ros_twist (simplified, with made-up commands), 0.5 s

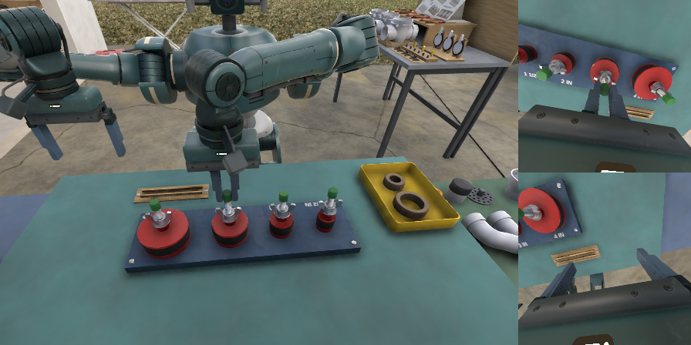R 387 -290 171, 0 0 -100, -1 -100 0, 110. L 497 -24 138, 0 0 -100, 0 -100 0, 16. Base. Camera 837 -4 473, -76 8 -65, 10 99 1

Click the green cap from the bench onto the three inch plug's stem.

right_twist: {linear: {x: 0.000, y: 0.000, z: 0.000}, angular: {x: 0.00, y: 0.00, z: 0.00}}
right_gripper: {position: 0.110}
left_twist: {linear: {x: -0.001, y: 0.000, z: -0.013}, angular: {x: 0.00, y: 0.00, z: 0.00}}
left_gripper: {position: 0.000}
cmd_vel: {linear: {x: 0.000, y: 0.000}, angular: {z: 0.000}}
